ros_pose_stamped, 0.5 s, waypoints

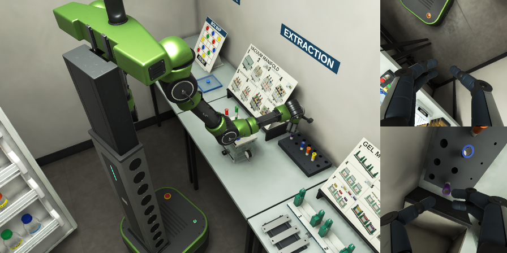R 663 -408 904, 12 2 -99, -97 -19 -12, 27, tips 0 -23 129, 12 21 130, -12 21 130. L 202 482 946, 7 -12 -99, -50 86 -14, 22, tips 0 20 146, 12 -19 146, -12 -18 146. Base. Camera -482 -950 2148, 45 54 -71, 72 -69 -7
right_pose: {position: {x: 0.6626, y: -0.4080, z: 0.9045}, orientation: {x: -0.770, y: 0.635, z: -0.037, w: 0.047}}
right_gripper: {position: 0.0270}
right_thumb: {thumb_x: 0.0000, thumb_y: -0.0228, thumb_z: 0.1292}
right_index: {index_x: 0.0115, index_y: 0.0213, index_z: 0.1303}
right_middle: {middle_x: -0.0115, middle_y: 0.0213, middle_z: 0.1301}
left_pose: {position: {x: 0.2021, y: 0.4815, z: 0.9462}, orientation: {x: -0.260, y: 0.963, z: -0.066, w: 0.018}}
left_gripper: {position: 0.0222}
left_thumb: {thumb_x: 0.0000, thumb_y: 0.0204, thumb_z: 0.1458}
left_index: {index_x: 0.0115, index_y: -0.0192, index_z: 0.1462}
left_middle: {middle_x: -0.0115, middle_y: -0.0185, middle_z: 0.1464}
base: {forward: 0.0000, left: 0.0000, turn_left: 0.000}

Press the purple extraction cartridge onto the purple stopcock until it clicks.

right_pose: {position: {x: 0.6626, y: -0.4066, z: 0.8917}, orientation: {x: -0.774, y: 0.630, z: -0.039, w: 0.047}}
right_gripper: {position: 0.0269}
right_thumb: {thumb_x: 0.0000, thumb_y: -0.0221, thumb_z: 0.1292}
right_index: {index_x: 0.0115, index_y: 0.0214, index_z: 0.1302}
right_middle: {middle_x: -0.0115, middle_y: 0.0214, middle_z: 0.1300}
left_pose: {position: {x: 0.2025, y: 0.4819, z: 0.9459}, orientation: {x: -0.260, y: 0.963, z: -0.067, w: 0.015}}
left_gripper: {position: 0.0223}
left_index: {index_x: 0.0115, index_y: -0.0193, index_z: 0.1461}
left_middle: {middle_x: -0.0115, middle_y: -0.0189, middle_z: 0.1460}
base: {forward: 0.0001, left: -0.0003, turn_left: 0.000}
